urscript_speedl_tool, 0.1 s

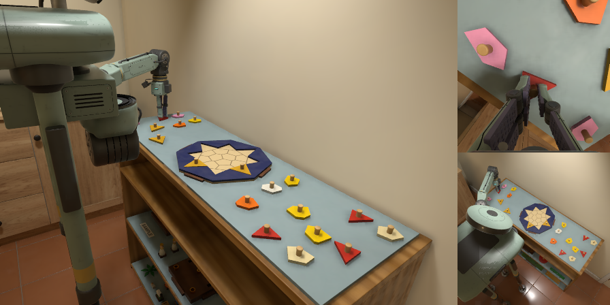R -290 418 1349, 0 100 0, -21 0 -98, 11. Base. Camera 457, 2 41 91, 100 -5 0

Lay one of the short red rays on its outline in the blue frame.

speedl(in_tool([0.008, 0.007, -0.080, 0.00, 0.00, 0.00]), a=5)
rq_move(255)
set_base([0.000, 0.000, 0.00])
